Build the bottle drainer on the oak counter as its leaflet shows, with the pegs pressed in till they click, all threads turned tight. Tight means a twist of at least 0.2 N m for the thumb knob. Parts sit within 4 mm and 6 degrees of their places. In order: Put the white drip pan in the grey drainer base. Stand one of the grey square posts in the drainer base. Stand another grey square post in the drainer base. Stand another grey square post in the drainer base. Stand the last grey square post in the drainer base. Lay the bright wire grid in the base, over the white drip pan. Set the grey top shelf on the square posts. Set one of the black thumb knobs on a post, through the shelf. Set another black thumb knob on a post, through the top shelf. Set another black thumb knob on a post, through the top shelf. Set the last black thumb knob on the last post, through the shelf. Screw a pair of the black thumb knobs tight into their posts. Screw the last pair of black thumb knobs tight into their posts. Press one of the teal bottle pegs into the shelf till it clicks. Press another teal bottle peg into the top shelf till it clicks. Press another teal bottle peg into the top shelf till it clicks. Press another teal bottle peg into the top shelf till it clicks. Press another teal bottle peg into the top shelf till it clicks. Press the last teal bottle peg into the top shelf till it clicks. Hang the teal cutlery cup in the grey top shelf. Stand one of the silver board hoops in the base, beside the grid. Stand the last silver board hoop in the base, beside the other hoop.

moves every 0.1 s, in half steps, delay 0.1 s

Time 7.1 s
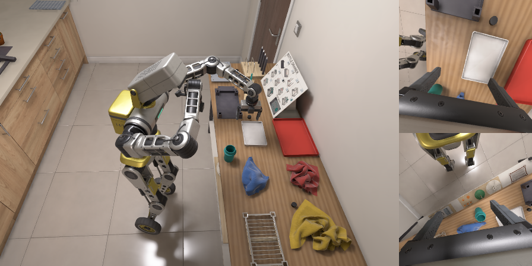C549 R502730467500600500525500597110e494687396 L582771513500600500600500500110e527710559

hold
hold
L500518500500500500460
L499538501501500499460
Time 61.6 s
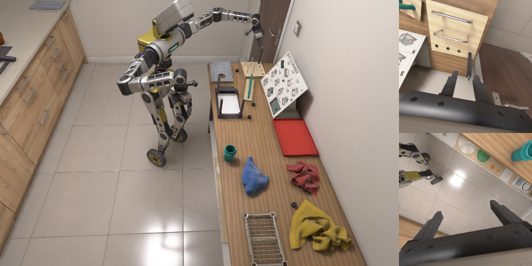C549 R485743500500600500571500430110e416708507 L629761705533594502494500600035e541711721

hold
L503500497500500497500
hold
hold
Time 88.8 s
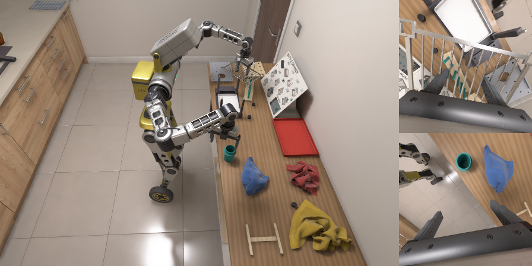C549 R539743441500600500593500464110e473709419 L580760608501600500441500581075e521702649

L443500415500556500500e508494489
L445502416500556500500e510490484
L449504423499552501500e514492480
L455506431499546501500e515494479
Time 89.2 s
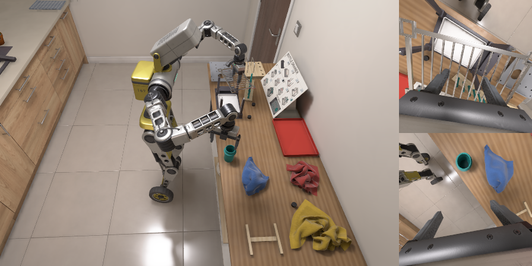C549 R539743441500600500593500464110e473709419 L568760590500600500479500598075e523700646

L464510448500536500500
L475510465500524500500
L488506483499512501500
L497502494
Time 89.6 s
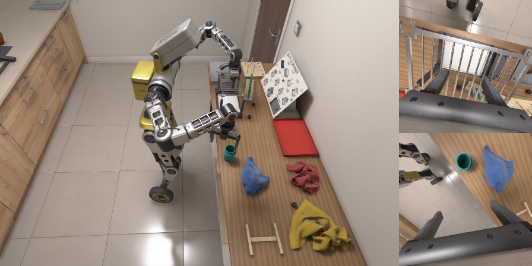C549 R539743441500600500593500464110e473709419 L563762582500600500498500600075e525700643

hold
hold
hold
L500502500
L500506500
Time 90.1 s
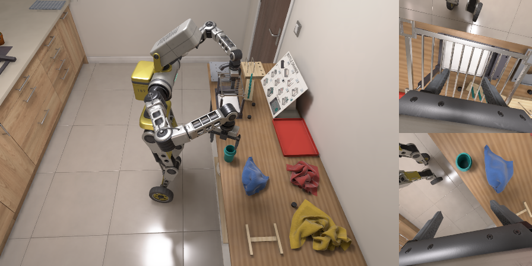C549 R539743441500600500593500464110e473709419 L563763582500600500498500600075e525700643

L501510499
L501510499501498499500
L500508500
L500508500
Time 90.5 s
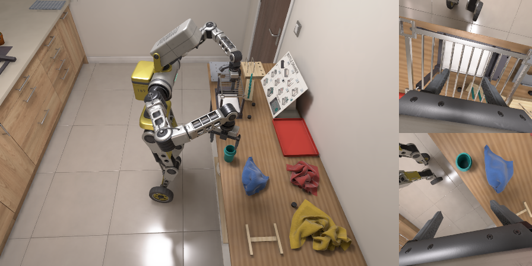C549 R539743441500600500593500464110e473709419 L563765581500600500497500600075e526701643

L500510500
L500510500
L499510499
L500508500
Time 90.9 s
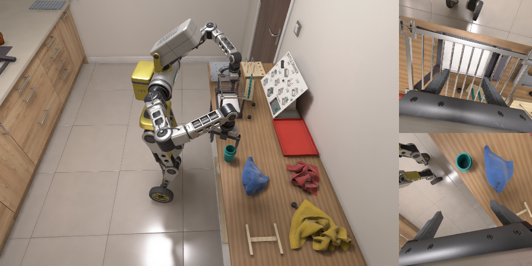C549 R539743441500600500593500464110e473709419 L563767581501600500497500600075e526702643

L500508500
L500508500
L500510500
L500510500
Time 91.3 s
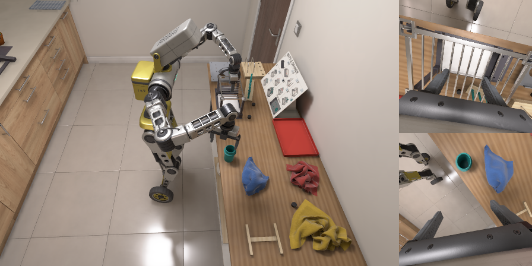C549 R539743441500600500593500464110e473709419 L563769581500600500497500600075e527703643

L500508500
L499508499
hold
L500500500
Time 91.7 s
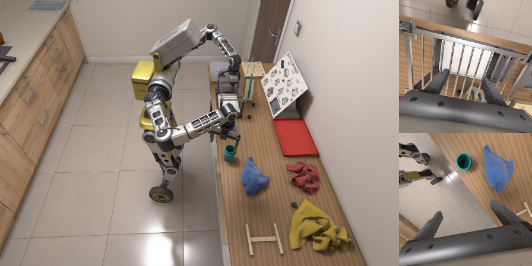C549 R539743441500600500593500464110e473709419 L563772581500600500497500600075e527704642

hold
hold
L500518500
L500540500
L499552501e508516494
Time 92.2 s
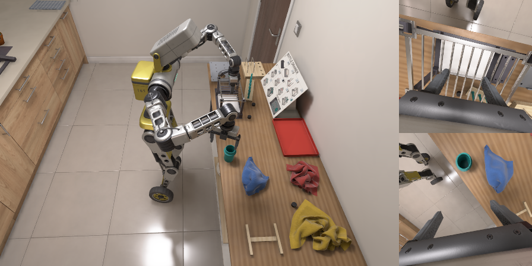C549 R539743441500600500593500464110e473709419 L563776581500600500497500600075e528706642

L500554500e508516494
L500556500e508520494
L500556500e508526494
L500554500e510522490
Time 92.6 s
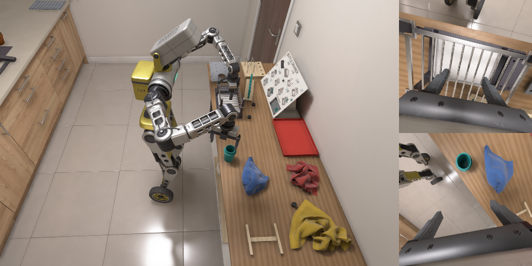C549 R539743441500600500593500464110e473709419 L563787581500600500497500600075e529709641

L499552501
L499544501
L500536500
L500526500
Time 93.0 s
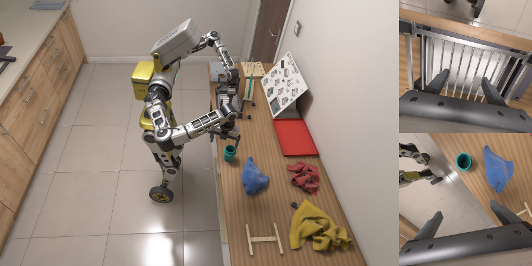C549 R539743441500600500593500464110e473709419 L563797582500600500497500600075e531713640

L500522500500500500510
L500512500500500500505
hold
hold
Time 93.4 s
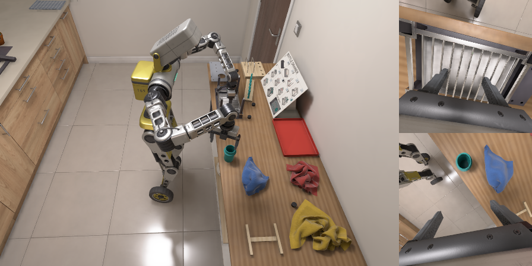C549 R539743441500600500593500464110e473709419 L563801581501600500497500600080e531716639

hold
hold
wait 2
L500478500
L499454501500502500500
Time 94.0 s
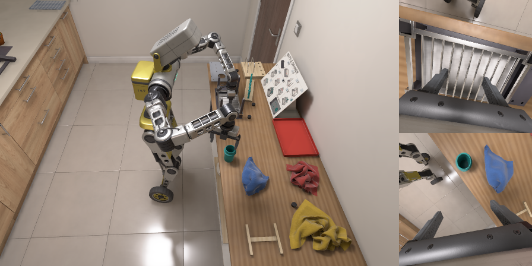C549 R539743441500600500593500464110e473709419 L563801582500600500497500600080e531716639

L500436511500506500500
L505432527500512500500e478468526
L507438556501524501500e465472542
L510448582501538501460e454484553
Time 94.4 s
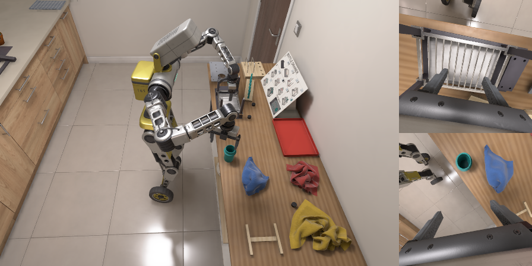C549 R539743440500600500593500464110e473709419 L564786588501600500507499600080e526709645

L513464599500544500460e446496559
L515478606500546500462
L515486609501550501500
L515492609501550501500
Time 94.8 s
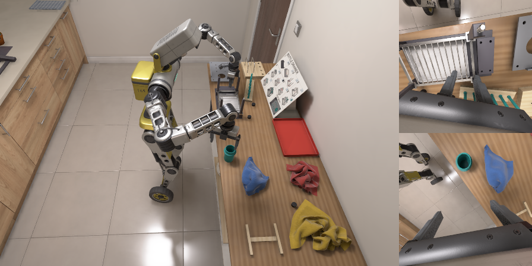C549 R539743441500600500593500464110e473709419 L567780610500600500541500591028e514710657

L515498609501550501500
L515502609500550500500
L515504609500550500500e468508522
L515506609501550499500e472506517
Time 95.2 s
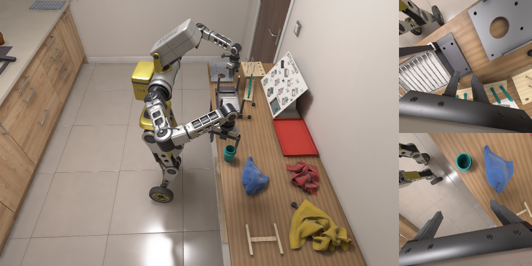C549 R539743441500600500593500464110e473709419 L570780630500600499567500574028e507713663

L516504607501550499500e480504512
L513506607501550501500
L515504609501550501500
L515506609501550499500
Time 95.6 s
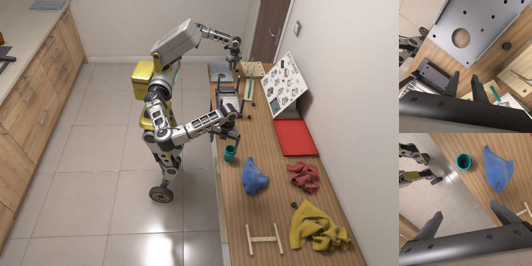C549 R539743441500600500593500464110e473709419 L573781657499600500591501540028e503715666

L515506606501548499500
L513504599501546499500
L511502578501538499500
L509502554501526499500
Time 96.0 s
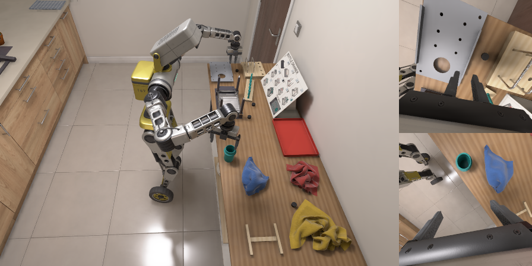C549 R539743441500600500593500464110e473709419 L575782676500600499599500512028e504716665

L506502528503514500500
hold
hold
hold
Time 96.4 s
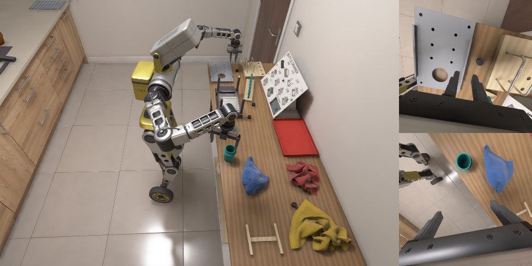C549 R539743441500600500593500464110e473709419 L576782681500600501600500503028e507717663

L500524500
L500548500
L500568500e514518491
L500574500e517520488
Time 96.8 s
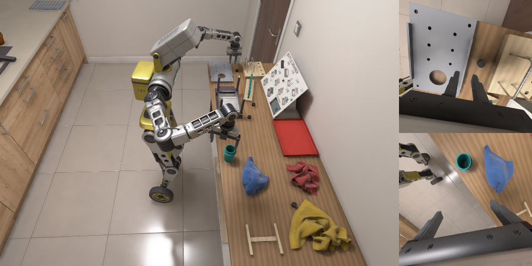C549 R539743441500600500593500464110e473709419 L576791681500600501600500503028e509719663

L500564500499500499500e517520491
L499550501
L500538500
L500530500
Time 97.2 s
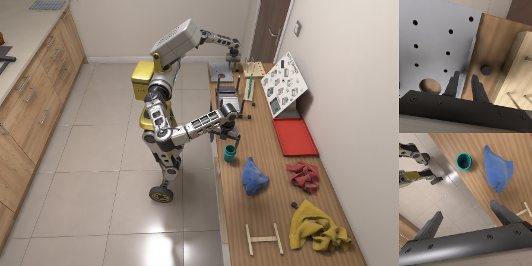C549 R539743441500600500593500464110e473709419 L576803681500600500600500503028e511723661

L500518500
hold
hold
L500498500500500500472
hold
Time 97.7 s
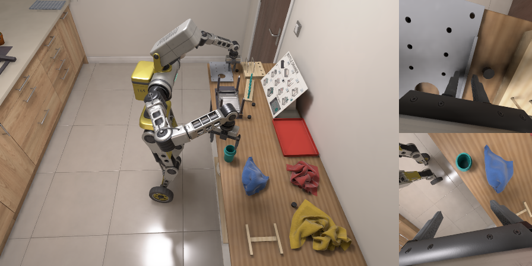C549 R539743441500600500593500464110e473709419 L576805681501600500600499503028e512724660

hold
hold
hold
hold
hold
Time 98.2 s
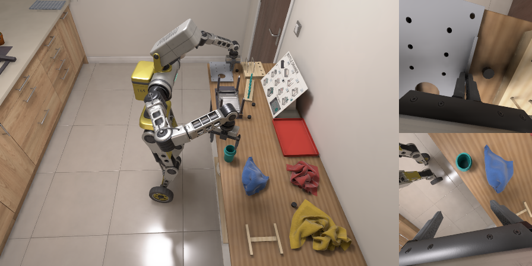C549 R539743441500600500593500464110e473709419 L576805681501600500600500503005e512724660

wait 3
L501474499
L500444497
L498414493
L497400483
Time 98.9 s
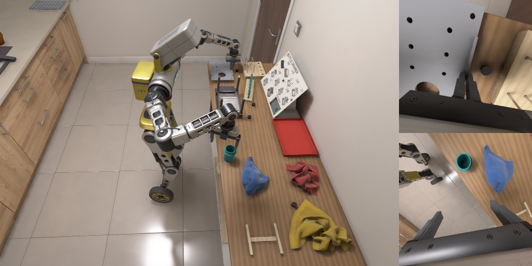C549 R539743441500600500593500464110e473709419 L577800681501600500600499503006e510722662

L497396472
L496400460500500503500e482462507
L495408445
L493416432
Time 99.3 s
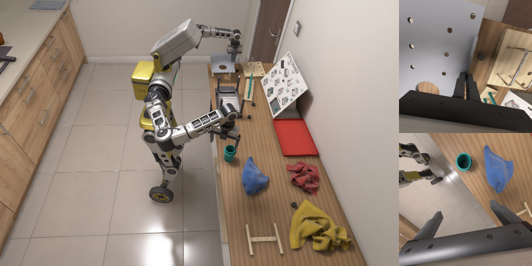C549 R539742441500600500593500464110e473709419 L576778675501600500600499503006e504715665

L492430420
L493442410
L491458403
L491470397499502504500
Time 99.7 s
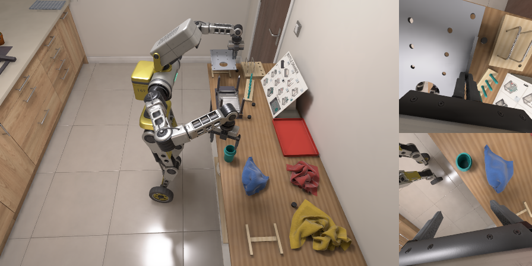C549 R539743441500600500593500464110e473709419 L574761656501600501600499503006e502710665

L490480393e520482486
L490488390e527480481
L491492391e529482478
L491494391e533482474
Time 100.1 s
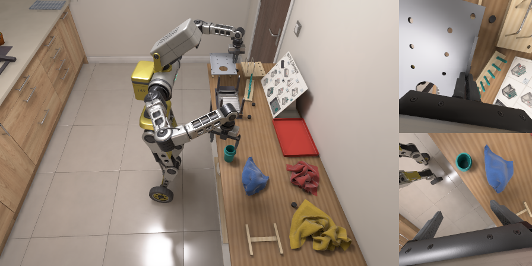C549 R539743441500600500593500464110e473709419 L572758636499600500600501503006e506708663

L490496393e539480468
L490496393e542478462
L490498398499502504500
L490500407
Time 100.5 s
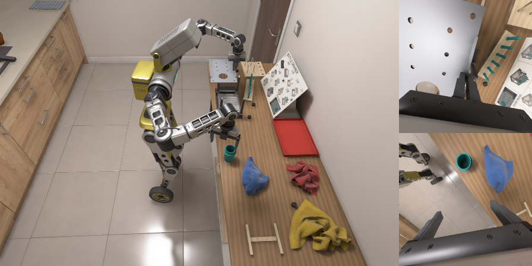C549 R539742441500600500593500464110e473709419 L570757613499600500600501503006e513703657

L494504428
L496506452
L497504477
L498500493
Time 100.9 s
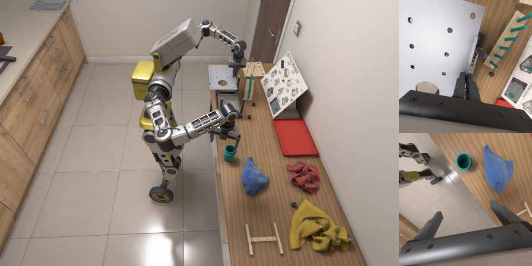C549 R539743441500600500593500464110e473709419 L569758597498600500600502502006e521702649

hold
hold
L515500484
L533500468
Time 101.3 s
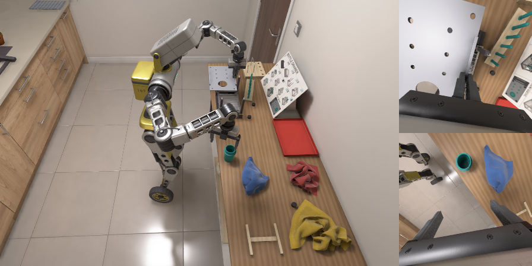C549 R539743441500600500593500464110e473709419 L569758596498600500600502502006e521702649

L547502454
L556502448e543492436
L549502452
L538502464
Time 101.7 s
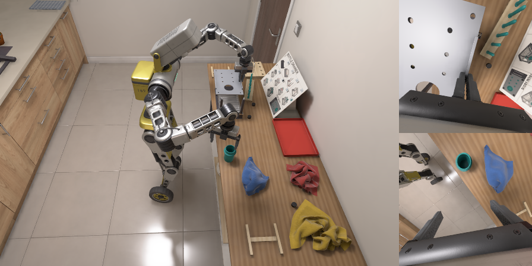C549 R539743441500600500593500464110e473709419 L580759586497600500600503502006e529701639

L522508480
L511512491
L503510497
hold
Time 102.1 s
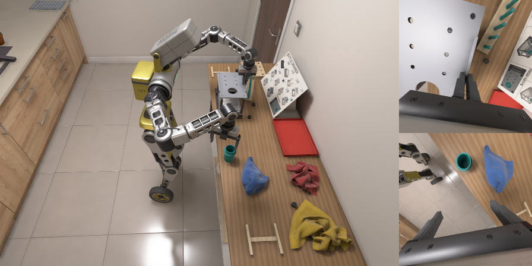C549 R539743441500600500593500464110e473709419 L584761582498600500600502502006e533702632

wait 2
L500500500
L500504500501498501500
L500508500
L499508501
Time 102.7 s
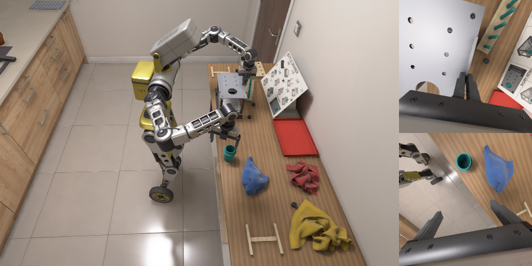C549 R539743441500600500593500464110e473709419 L584762582498600500600502503006e533702632

L497508500
L497508500
L500510500
L500508500
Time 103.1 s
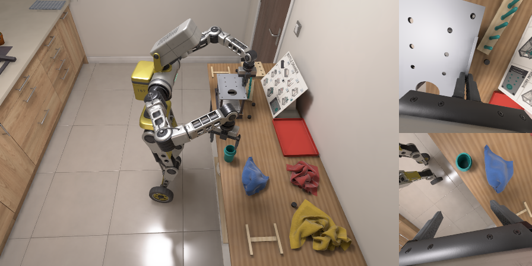C549 R539743441500600500593500464110e473709419 L584764582498600500600502503006e533703632

L500508500
L499508499
L500508500500500500514
hold
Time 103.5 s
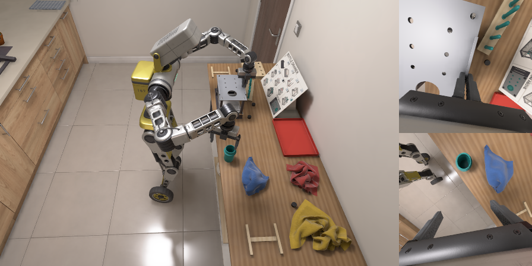C549 R539743441500600500593500464110e473709419 L584766582498600500600502503006e533704632

hold
hold
hold
hold
L500482500
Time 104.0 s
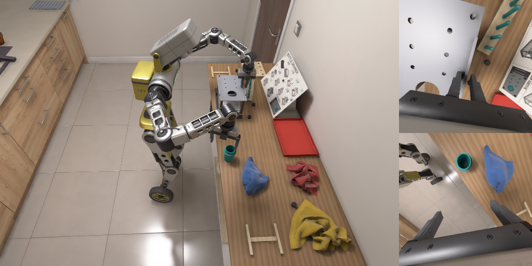C549 R539743441500600500593500464110e473709419 L584766582498600500600502503020e533704632

L500464500
L500456500e494476497
L500460500
L500476500
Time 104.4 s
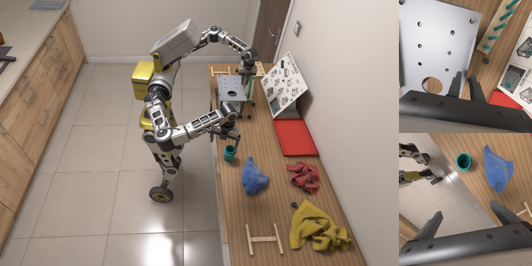C549 R539743441500600500593500464110e473709419 L584759582498600500600502503020e533701632

hold
L500500500
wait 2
B498500495
B494500487
